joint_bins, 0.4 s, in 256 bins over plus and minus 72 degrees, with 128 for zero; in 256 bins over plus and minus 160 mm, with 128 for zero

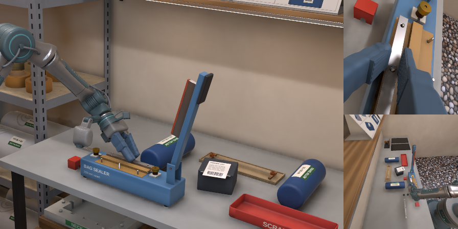R joints 29 32 103 -63 59 -68, 428 -441 91, -30 -71 -63, -95 24 18, 15. Torso joints 19. Base. Camera -1103 -1044 854, 90 27 -34, 31 -95 4

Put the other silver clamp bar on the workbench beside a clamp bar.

128 125 127 130 129 124 0 128 128 128 128
